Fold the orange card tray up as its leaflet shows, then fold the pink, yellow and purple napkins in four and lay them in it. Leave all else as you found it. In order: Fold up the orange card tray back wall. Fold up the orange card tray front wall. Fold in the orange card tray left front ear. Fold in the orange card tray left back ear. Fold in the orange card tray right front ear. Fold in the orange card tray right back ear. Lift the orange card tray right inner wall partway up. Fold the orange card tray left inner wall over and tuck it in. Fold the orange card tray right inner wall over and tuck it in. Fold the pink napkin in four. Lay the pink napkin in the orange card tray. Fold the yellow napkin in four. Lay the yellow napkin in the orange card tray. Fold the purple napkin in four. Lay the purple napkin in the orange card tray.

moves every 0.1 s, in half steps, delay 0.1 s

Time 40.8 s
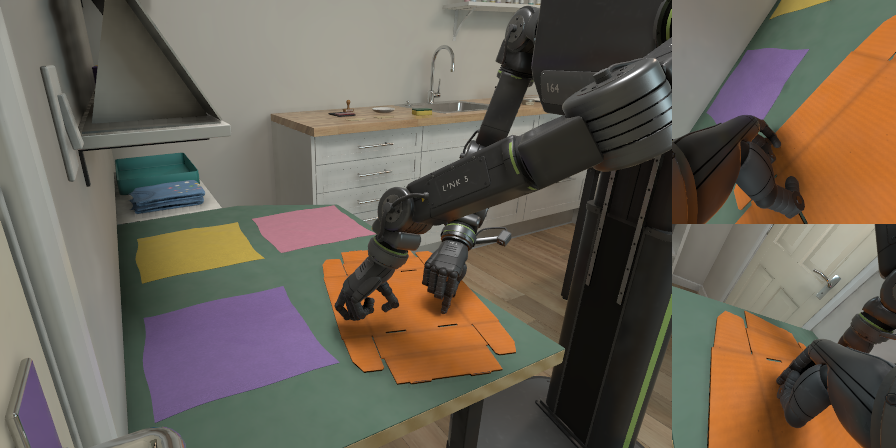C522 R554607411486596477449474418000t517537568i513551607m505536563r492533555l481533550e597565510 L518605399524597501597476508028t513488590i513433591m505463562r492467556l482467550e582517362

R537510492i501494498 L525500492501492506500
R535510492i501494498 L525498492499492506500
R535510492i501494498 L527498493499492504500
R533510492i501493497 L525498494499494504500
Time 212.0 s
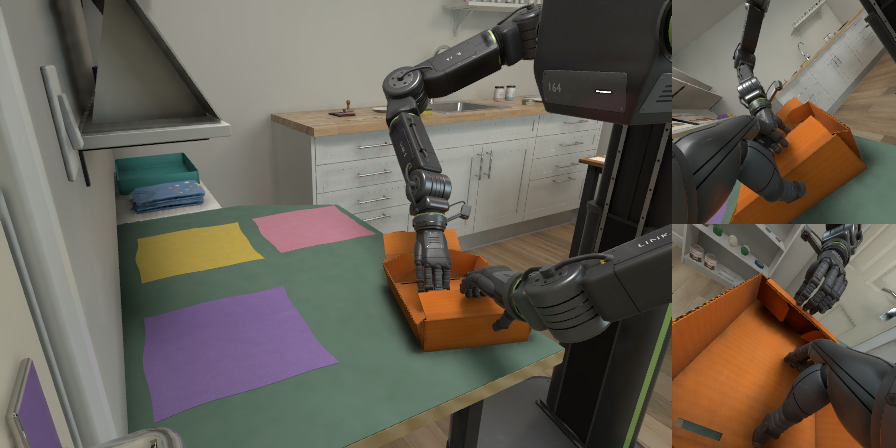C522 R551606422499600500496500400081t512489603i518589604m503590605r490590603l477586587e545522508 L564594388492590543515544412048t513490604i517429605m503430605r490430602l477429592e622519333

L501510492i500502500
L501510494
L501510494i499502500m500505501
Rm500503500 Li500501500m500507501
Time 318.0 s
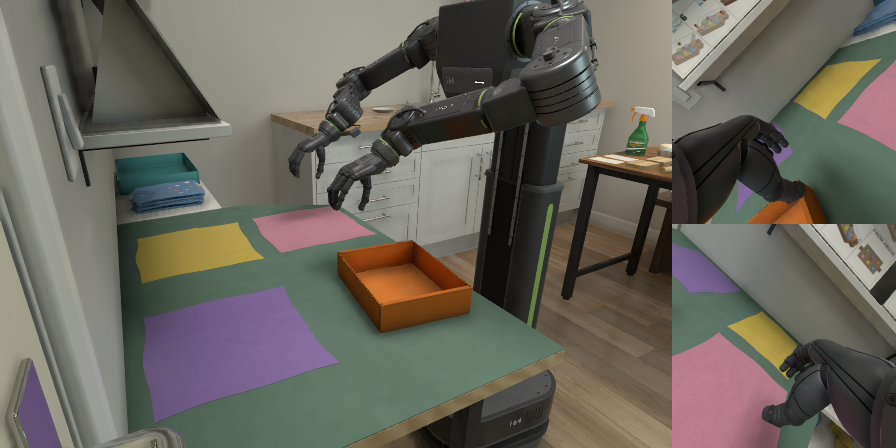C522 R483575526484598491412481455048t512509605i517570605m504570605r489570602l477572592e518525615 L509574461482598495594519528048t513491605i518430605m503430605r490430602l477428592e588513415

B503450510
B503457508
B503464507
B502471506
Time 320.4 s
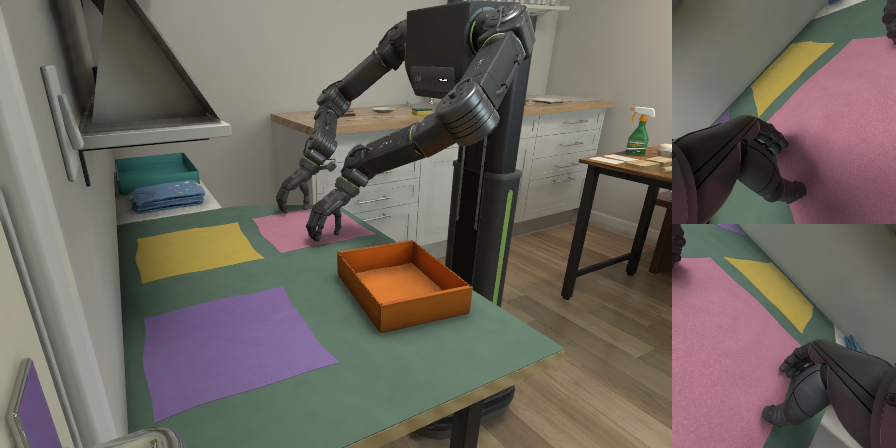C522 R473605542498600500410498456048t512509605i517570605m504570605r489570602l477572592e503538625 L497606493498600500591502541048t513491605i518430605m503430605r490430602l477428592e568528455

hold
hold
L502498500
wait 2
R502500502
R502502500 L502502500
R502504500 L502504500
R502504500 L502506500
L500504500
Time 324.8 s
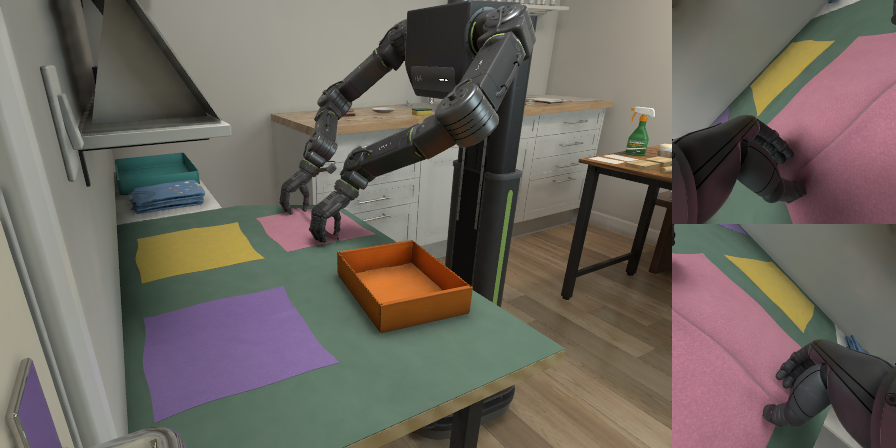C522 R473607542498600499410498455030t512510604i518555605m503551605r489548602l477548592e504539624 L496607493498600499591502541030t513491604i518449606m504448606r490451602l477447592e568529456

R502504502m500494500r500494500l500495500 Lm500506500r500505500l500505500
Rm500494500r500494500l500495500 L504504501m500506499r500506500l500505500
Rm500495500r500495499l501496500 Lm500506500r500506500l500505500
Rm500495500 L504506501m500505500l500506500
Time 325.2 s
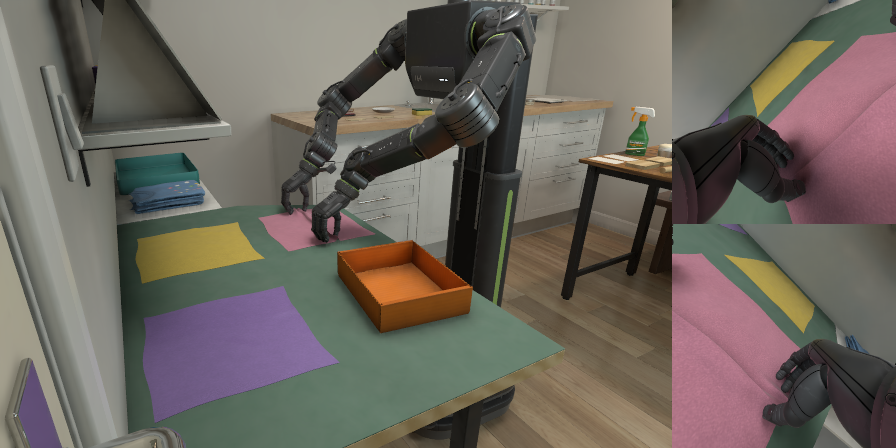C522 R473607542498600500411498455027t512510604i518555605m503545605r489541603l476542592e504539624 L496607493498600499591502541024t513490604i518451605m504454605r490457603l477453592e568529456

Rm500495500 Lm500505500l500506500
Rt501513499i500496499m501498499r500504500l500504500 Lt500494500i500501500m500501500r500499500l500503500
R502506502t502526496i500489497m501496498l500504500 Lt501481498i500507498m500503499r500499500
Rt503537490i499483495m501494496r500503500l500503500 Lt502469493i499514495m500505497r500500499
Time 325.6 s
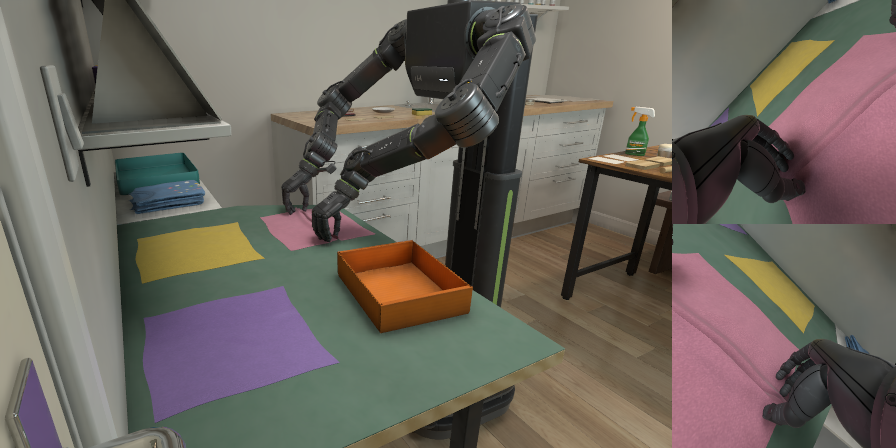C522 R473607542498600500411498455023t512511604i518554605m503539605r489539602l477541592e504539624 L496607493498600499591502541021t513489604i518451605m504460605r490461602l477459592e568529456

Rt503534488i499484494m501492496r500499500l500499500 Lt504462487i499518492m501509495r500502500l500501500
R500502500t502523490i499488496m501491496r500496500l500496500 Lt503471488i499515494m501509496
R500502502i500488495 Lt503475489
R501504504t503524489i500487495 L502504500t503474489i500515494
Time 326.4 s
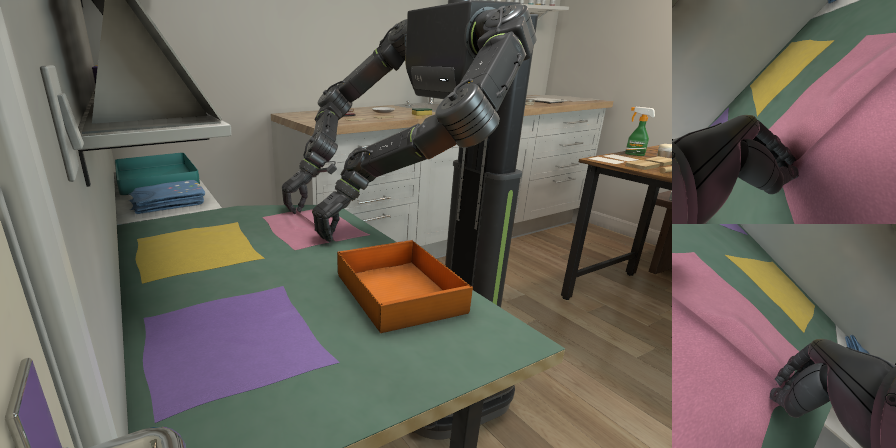C522 R473607542498600499411498455000t515529603i519543604m503538604r489538602l477540592e504539624 L496607493498600500591502541000t513473603i518460605m504463605r490462603l477460592e568529456

Rt501527487i496486494 Li498517491
L502506500t503470486i498517491
Ri496486493
Rt502528487i497485493
hold
R500504502
Rt502528486i498485492 L502504502
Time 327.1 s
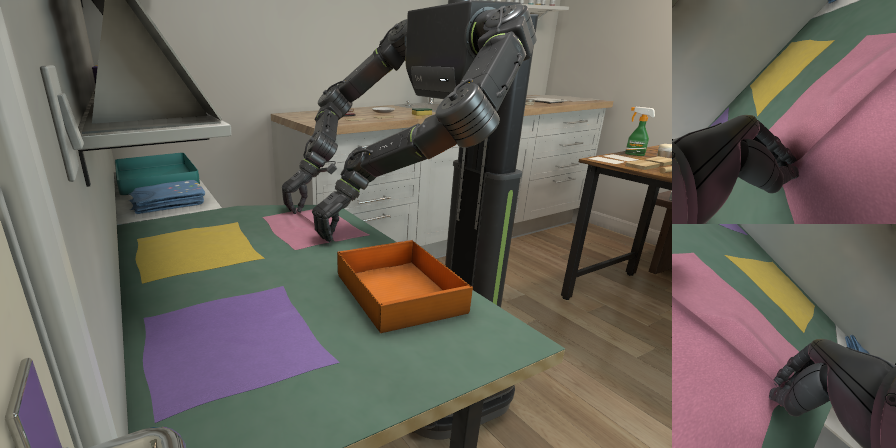C522 R473607542498600499411498455000t515529603i517543605m503538605r489538602l477540592e504539624 L496607493498600500591502541000t514473604i518460605m504463605r490462603l477460592e568529456

Ri499484492
L502506500
hold
hold
hold
L502504500
hold
L502506500
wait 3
R500496502 L500498500
R500488502 L500488500
R498474502498502502500 L500474500498500502500
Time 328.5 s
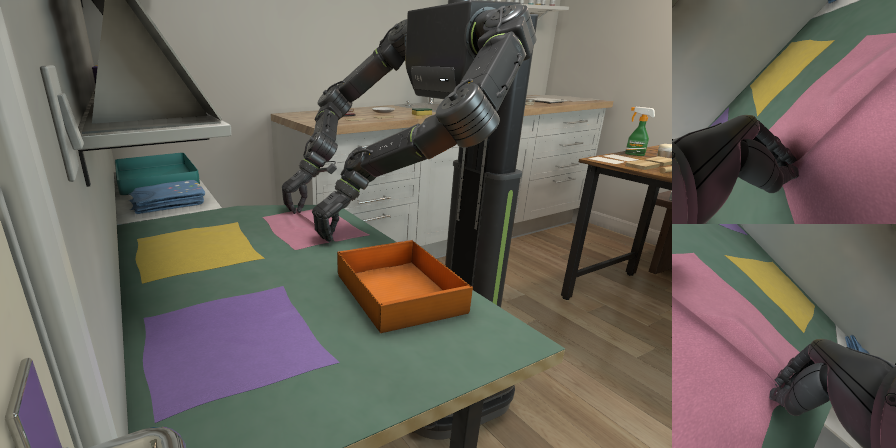C522 R473607542498600499411498455000t514529603i517542605m503538605r489538602l477540592e504539624 L496607493498600500591502541000t514472604i518460605m504463605r490462603l477460592e568529456

R500460500 L500460500
R498452498497500505500 L500452498497500505500
R495450497 L495450497497500505500
R491452497499500504500 L493452497
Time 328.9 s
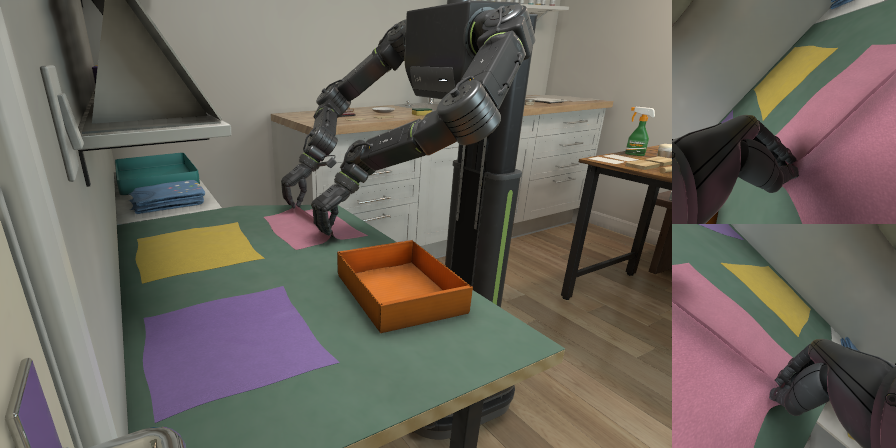C522 R473601542497600498410497456000t514529603i517542605m503538605r489538602l477540592e503537626 L496601493497600499591503541000t514472604i518460605m504463605r490462603l477460592e569527454

R491454497499500504500 L489454496499500504500e494476489
R489456496499500504500 L487454494499500504500
R485456494499500504500 L487456492499500504500
R483456493497500505500 L484456491499500504500
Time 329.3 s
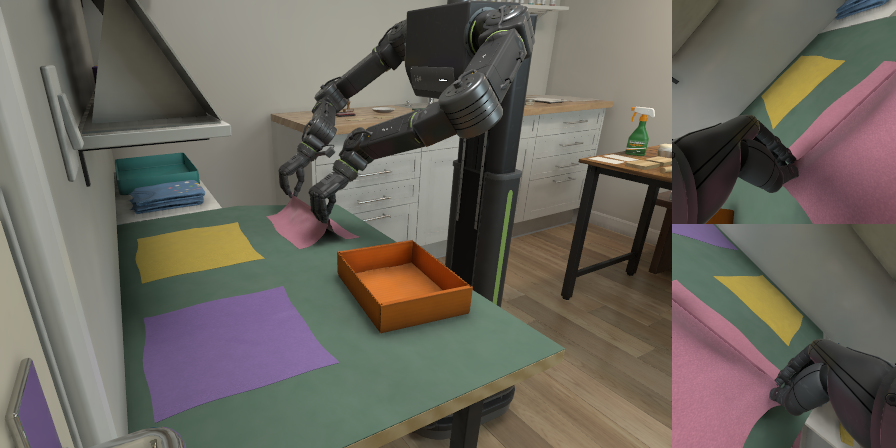C522 R471593541495600498410494456000t514529603i517542605m503538605r489538602l477540592e502535627 L494593492494600497591506541000t514472604i518460605m504463605r490462603l477460592e568523452

R480458491e485480494 L480458491499500504500
R478460490497500505500 L478460490497500505500
R476462490 L476462488
R472464489499500504500 L473464486497500505500
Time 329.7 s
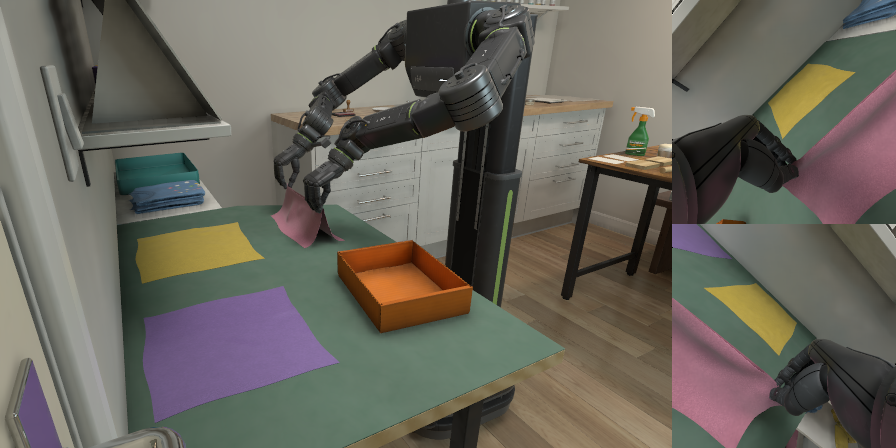C522 R467586539492600496411491456000t514529603i517542605m503538605r489538602l477540592e499532626 L490586490492600496591509541000t514472604i518460605m504463605r490462603l477460592e567520451

R471466487499500504500 L471466487
R467470485497500507500 L469470485499500504500
R467474485 L467474483499500504500
R470478489497500505500 L471480487497500505500
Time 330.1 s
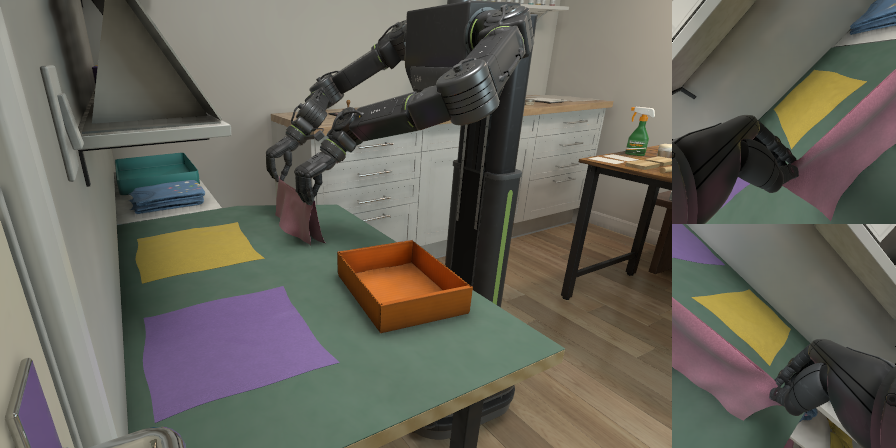C522 R462580537490599495411489456000t514529603i517542605m503538605r489538602l477540592e497529625 L485580488490599495591511541000t514472604i518460605m504463605r490462603l477460592e566517451

R478484492 L478484490499500504500e487488504
R487490496 L487490494
hold
R500498500
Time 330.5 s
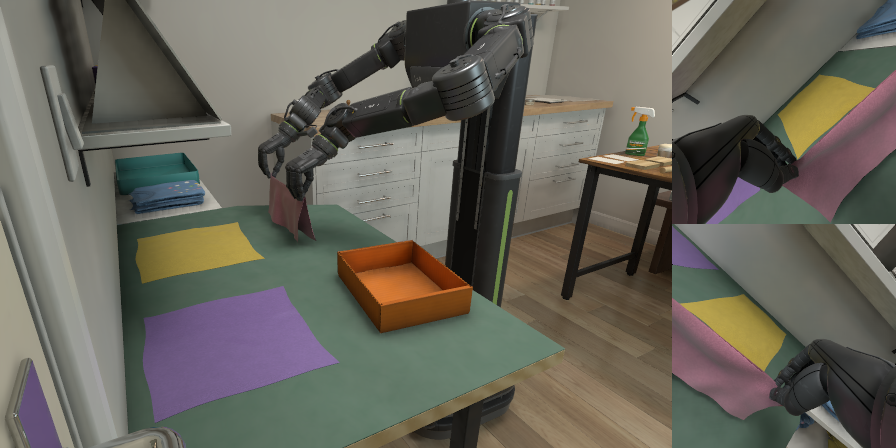C522 R457577535488599494411487456000t514529603i517542605m503538605r489538602l477540592e496528623 L480578486488599495590513540000t514472604i518460605m504463605r490462603l477460592e564515451

hold
hold
hold
hold
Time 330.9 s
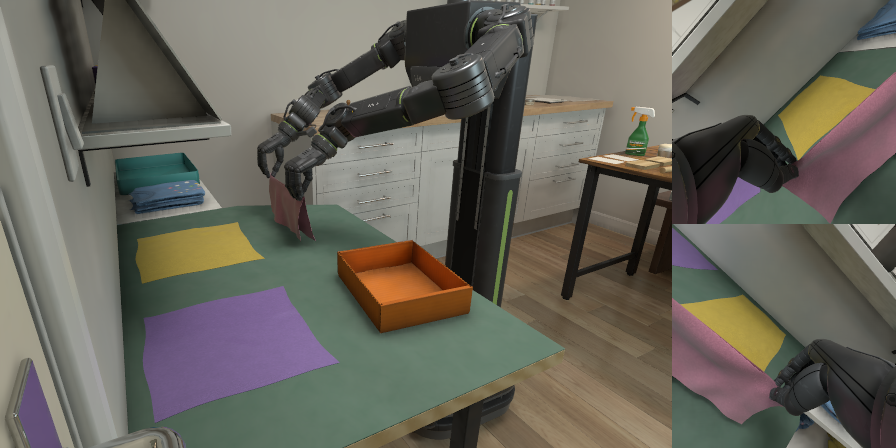C522 R457577535488599494411486456000t514529603i517542605m503538605r489538602l477540592e496528623 L480577486487599495590514540000t514472604i518460605m504463605r490462603l477460592e564515451

hold
hold
hold
hold
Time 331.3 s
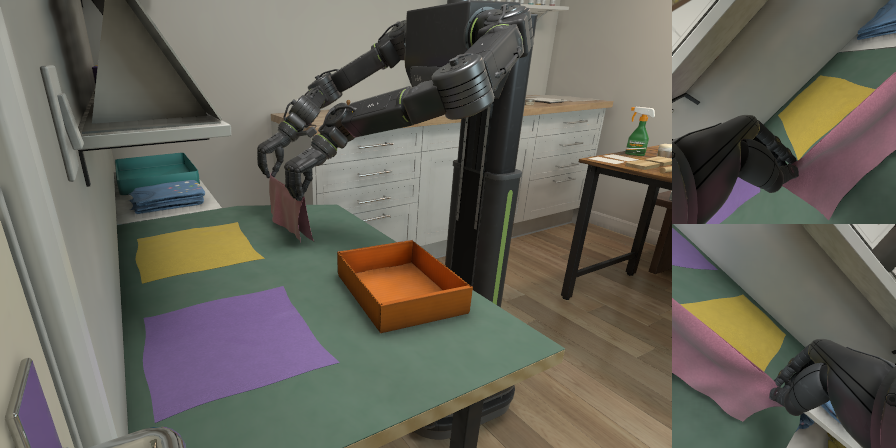C522 R457577535488599494411486456000t514529603i517542605m503538605r489538602l477540592e496528623 L480577486488599495590514540000t514472604i518460605m504463605r490462603l477460592e564515451

hold
hold
hold
hold
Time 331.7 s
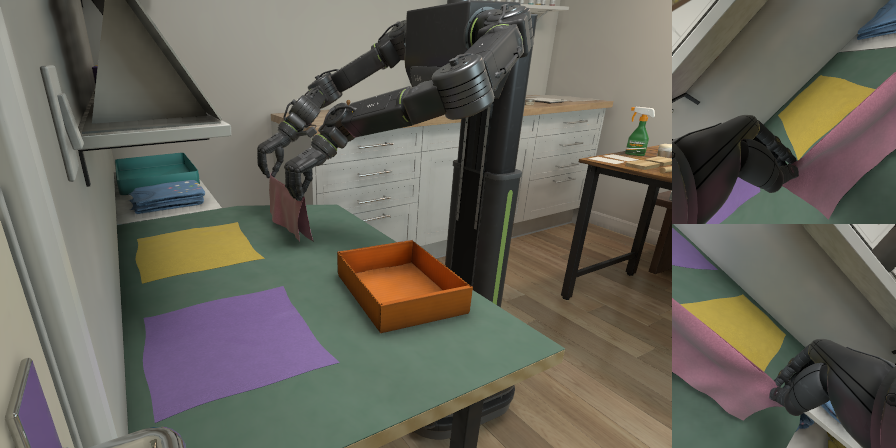C522 R457577535488599494411486456000t514529603i517542605m503538605r489538602l477540592e496528623 L480577486488599495590514541000t514472604i518460605m504463605r490462603l477460592e564515451

hold
hold
hold
R502492502500500502500 L504492499498500502500
R505484503499500504500 L506484501
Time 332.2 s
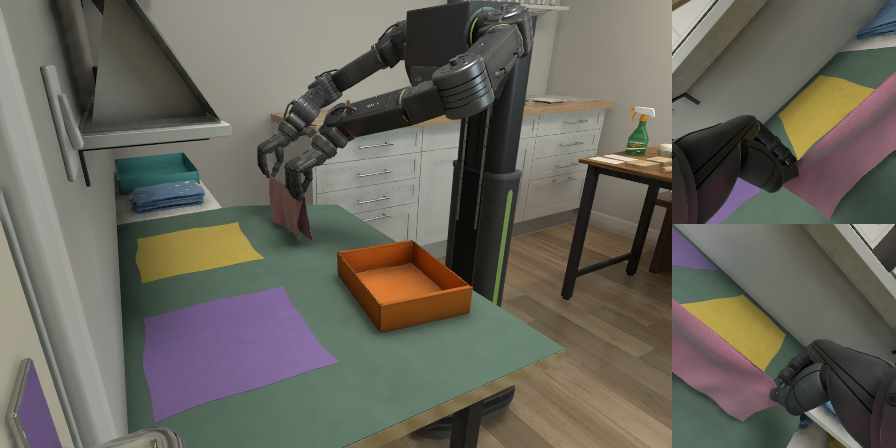C522 R457577535488599494411486456000t514529603i517542605m503538605r489538602l477540592e496528623 L480577486487599495590514540000t514472604i518460605m504463605r490462603l477460592e564515451

R511476506 L513476504497500505500
R520476509497500507500 L520476509497500505500
R529488513497500507500 L529488513497500507500
R533504517497500507500 L533502517497500507500
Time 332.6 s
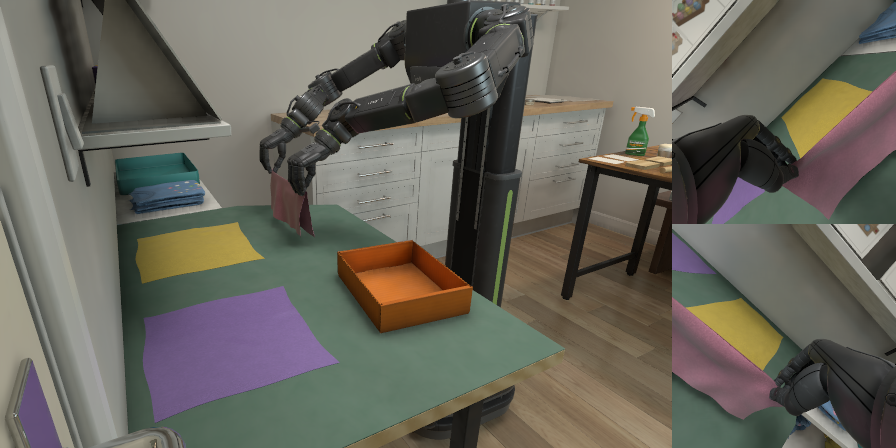C522 R459574536485599493412483456000t514529603i517542605m503538605r489538602l477540592e496528624 L482574486485599493590517540000t514472604i518460605m504463605r490462603l477460592e565514450

R536518518497500507500e509508519 L535516516497500507500
R535522516e511510516 L535522514497500505500
R535524516499500504500e513512516 L535524514497500505500
R535522516499500504500e515516516 L537524516499500504500
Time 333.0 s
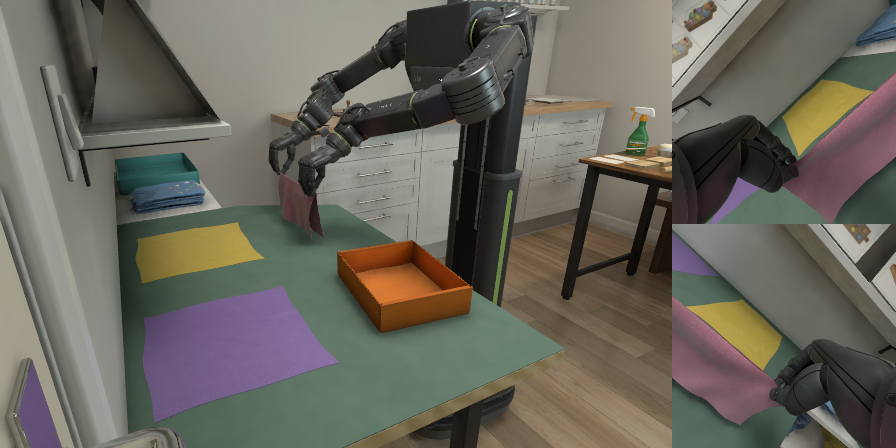C522 R464577538481598491412479457000t514529603i517542605m503538605r489538602l477540592e498529628 L488577489481598491589520540000t514472604i518460605m504463605r490462603l477460592e568517450

R538520518497500505500e515516516 L538522518499500504500
R538520518497500505500e515514516 L538520518499500504500
R538520518 L537520516497500505500
R535522516499500504500 L537522516497500505500
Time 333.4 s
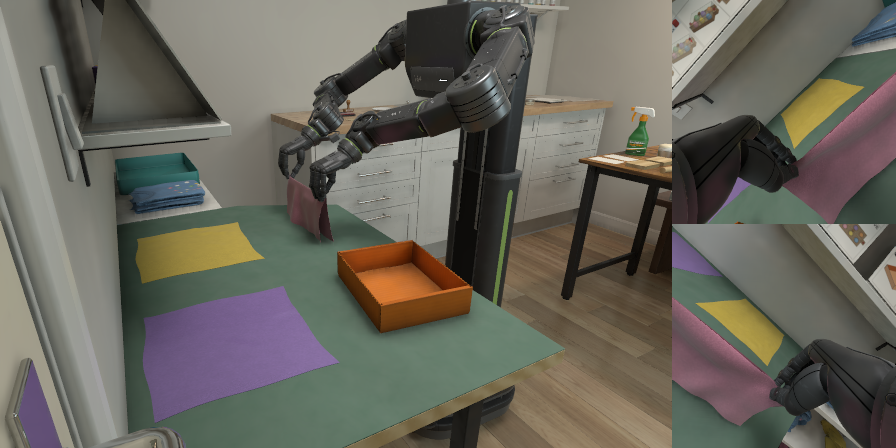C522 R471580541479597490413476457000t514530603i517542605m503538605r489538602l477540592e501532631 L494580492479597490589523540000t514472604i518460605m504463605r490462603l477460592e570520449

R535524516499500504500 L535524514497500505500
R533526515497500507500 L533526515499500504500e509516505
R533528515 L533528515499500504500
R531528515497500505500 L533530515497500505500
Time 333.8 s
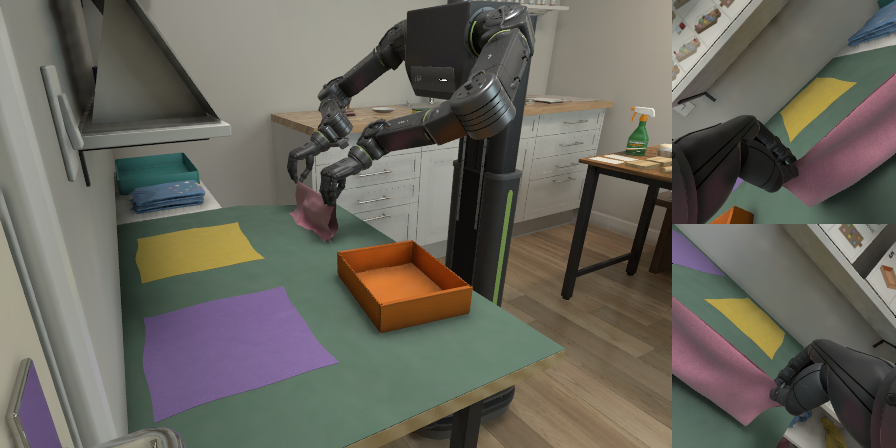C522 R476585544476596488414473457000t514530603i517543605m503538605r489538602l477540592e504534634 L499585494476596489588526540000t514472604i518460605m504463605r490462603l477460592e573524450

R531530515497500505500 L531530515497500507500
R529532515497500505500 L531532513
R527534514499500504500 L528532511499500504500
R524534512499500504500 L526534512499500504500
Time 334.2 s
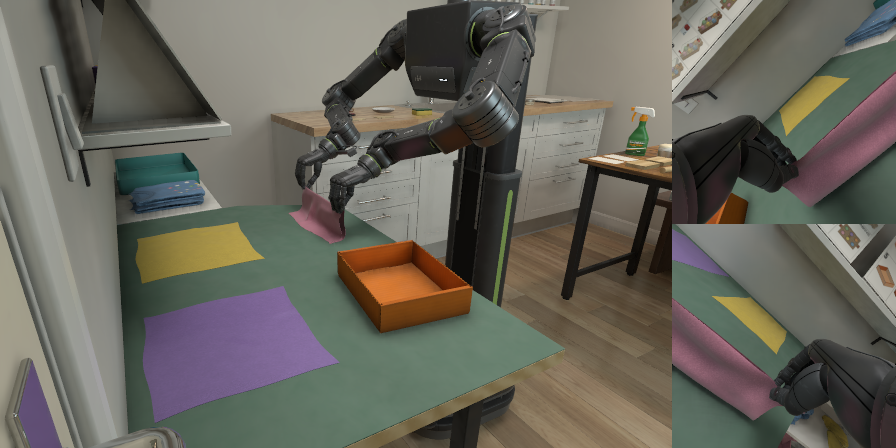C522 R481590546474596487414470458000t514530603i517543605m503538605r489538602l477540592e508538636 L504590497473596488587530539000t514472604i518459605m504463605r490462603l477460592e575528451

R524536510499500504500 L524536510
R524536510499500504500 L524536510499500504500e504520511
R524536512499500504500e514514502 L524536510e506520511
R524534512e512512500 L524534510499500504500e515526514
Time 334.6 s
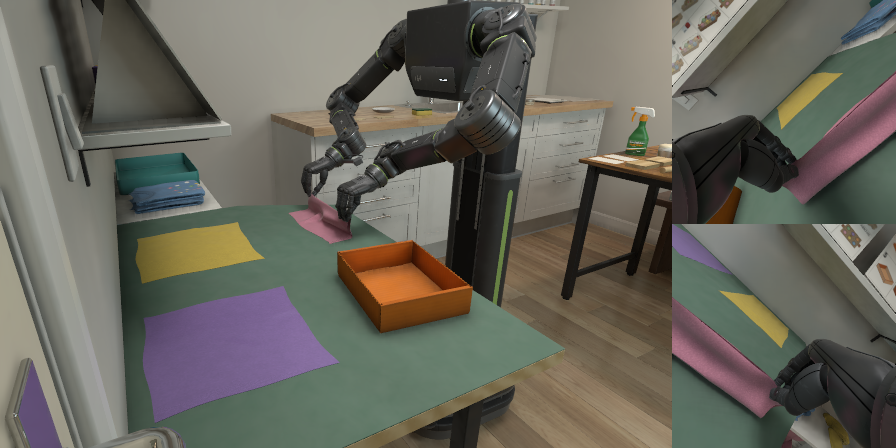C522 R485596548471595486415468458000t514530603i517543605m503538605r489538602l477540592e511541637 L508596498471595487586532539000t514472604i518459605m504463605r490462603l477460592e577532453

R524534512498500502500e514512500 L524536512e525536516
R524534510498500502500e516514499 L524534512498500502500e531540517
R520530511498500502500e514514500 L522530508498500502500e531534515
R515522508 L517522505e524526512
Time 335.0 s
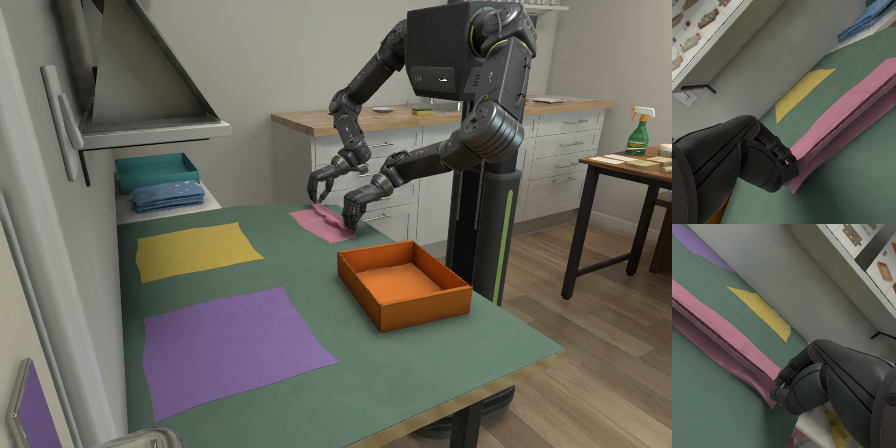C522 R489603549470594485416466458000t514530603i517543605m503538605r489538602l477540592e514543637 L512603500470594486586533539000t514472604i518459605m504463605r490462603l477460592e581537455

R509514505 L511514504498500502500e515516508
hold
L502502500
hold
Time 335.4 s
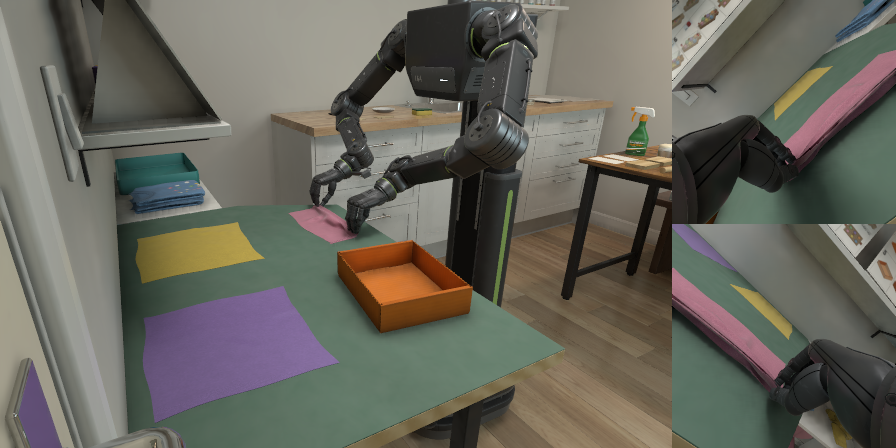C522 R490605550469594485416466458000t514530603i517543605m503538605r489538602l477540592e515544637 L514605501469594486586535539000t514472604i518459605m504463605r490462603l477460592e584541457

R502498502
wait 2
R500496502t502527487 L502496500t503471487r500499500
R500494502t501519492i500493496m501500498r499507501l498505501 L502494500t501480492i499508496m500500498r499493501l499496500e510504500
R502494502t499499500i501511501m500516502r499515502l497517502 L504494501t500499499i500489501m499486500r498482501l497481502e516506501
R507494503t498484501i501524501m500523500r500524502l499523501 L507494503t499514501i500480501m499476500r499473501l499476501e519508503
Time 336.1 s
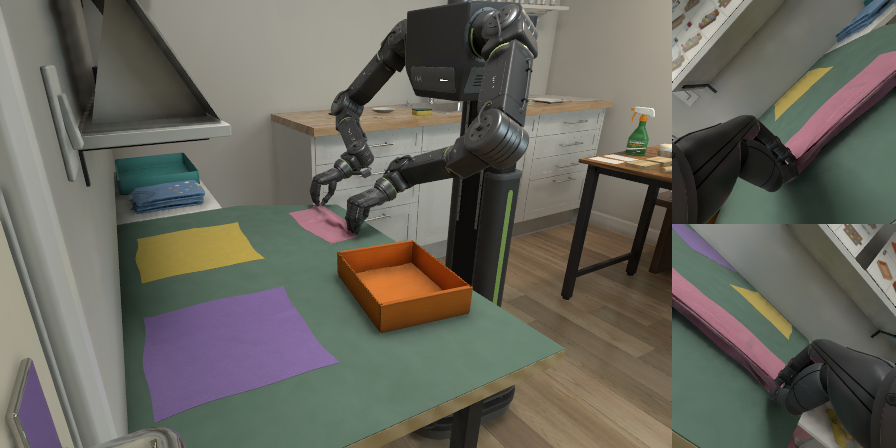C522 R490605550469594485416466458000t514530603i517543605m503539605r489539602l477540592e515544637 L513605501468594486585535539000t514471604i518459605m504462605r489461603l477460592e584541457

R511494504t498480502i501521501m501525501r500518500l501522499 L511494504t499518501i500477500m500476500r501482500l500480500e519508503
R513492506t499483501i500515499m501515499r501510499l502513498 L513492506502500500500i499483499m500484500r502492499e521510503
R515490508t500493500i500504499r501507498l502506499 L515492508502500498500t499507500i499492499r501495498l502495498e520508501
R518488509502500498500t500499500l501503499 L518488509501500496500r500496499l501496499e520508501
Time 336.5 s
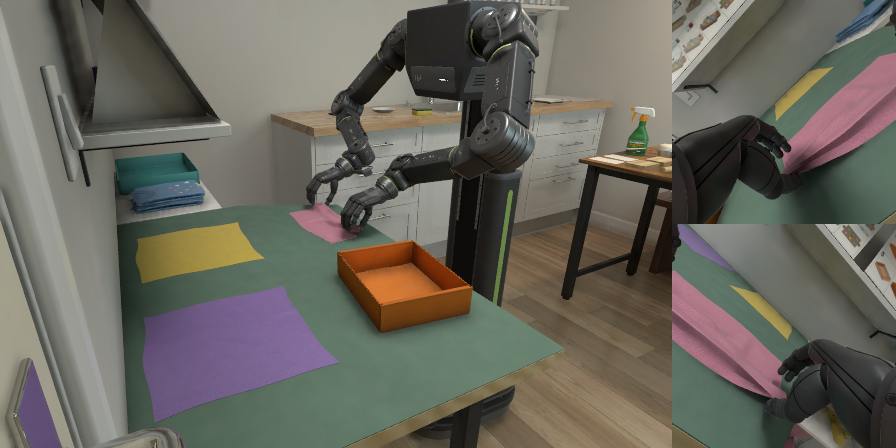C522 R492604551469594485416466458038t512514605i518565606m503565606r489561603l476565592e515544638 L515604501469594486586534539035t513485604i518437606m503437605r489438603l476436593e588542457

R522478508503500493500 L520478511503500493500e524506498
R522466508505500491500 L522466510505500491500e530504497
R517448507506500489500 L520448509506500489500e527498493
R513434506506500487500 L513434506506502487500e519494491
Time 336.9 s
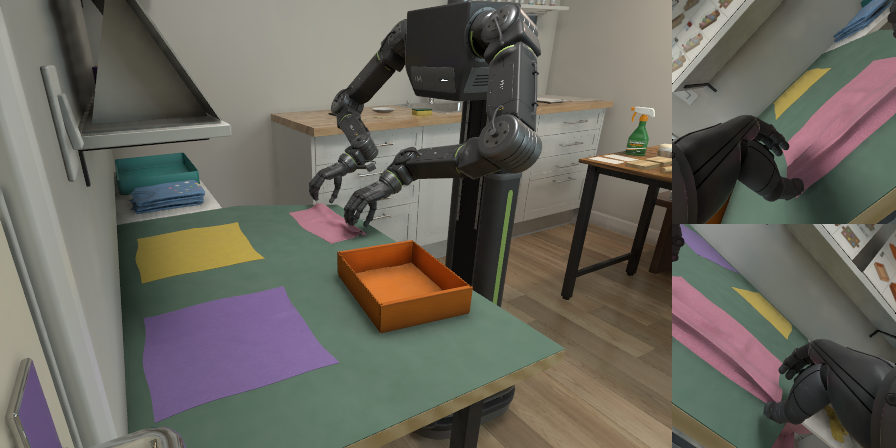C522 R495600552472595486415469458040t513513605i518565605m504566605r489566602l477568591e515543640 L518600503472595487587530539040t512487604i517435605m503435605r489434602l477433592e592543457

R504428501508500485500 L503428504506502485500e530512507
R493428497508500485500 L492426503508502485500e559554551
R491440495508500487500 L491440495506500487500e577576582
R495462497 L498466490e561560571
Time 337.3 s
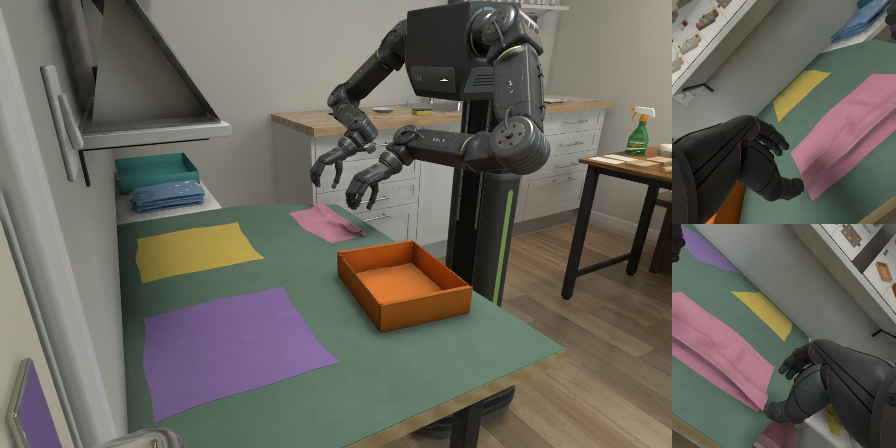C522 R496589553480598490413478457040t513513605i518565605m504566605r489566602l477568591e511538641 L519589504481598492589521539040t512487604i517435605m503435605r489434602l477432592e598546459

L503488491
hold
hold
hold
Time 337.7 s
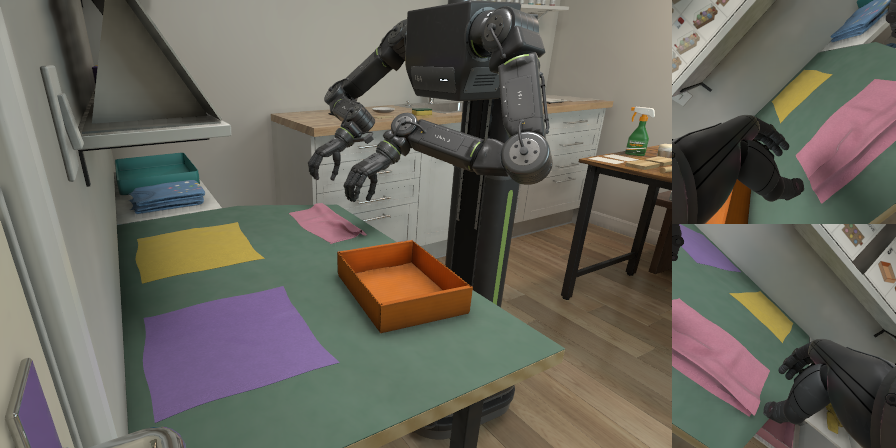C522 R495584552484598492412482456040t513513605i518565605m504566605r489566602l477568591e509536640 L518584503484599493590517540040t512487604i517435605m503435605r489434602l477432592e605553467

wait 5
L502498502
hold
hold
hold
R493508495502500498500t500503500i500498500m500498500r500498500l500497500 L491508495502500498500t500497500i500502500m500502500r500502500l500501500
